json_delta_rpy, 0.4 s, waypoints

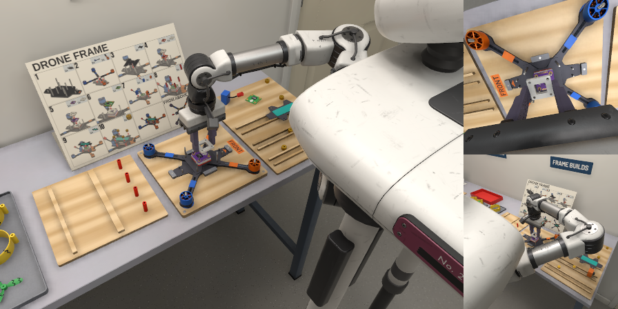R 624 105 84, -1 -1 -100, -1 100 -1, 40. Base. Camera -48 486 800, 58 -41 -70, -56 -83 2

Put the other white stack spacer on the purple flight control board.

{"arm": {"position": {"x": 3.2, "y": 7.6, "z": -12.8}, "rotation": {"roll": 0.3, "pitch": -0.7, "yaw": 0.0}, "grip": 0.29}}
